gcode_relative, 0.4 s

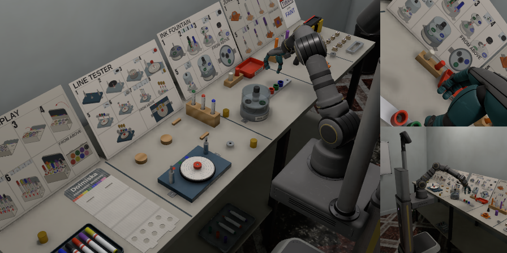R 479 -323 957, 0 0 -100, 100 -10 0, 38, tips 13 14 105, 20 65 105, 6 65 106. Base. Camera -266 1132 1920, 50 -61 -62, -78 -63 -1

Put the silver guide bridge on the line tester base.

G91 G1 X-9.6 Y-9.2 Z-29.9 A0.4 B0.2 C2.4 S38.2
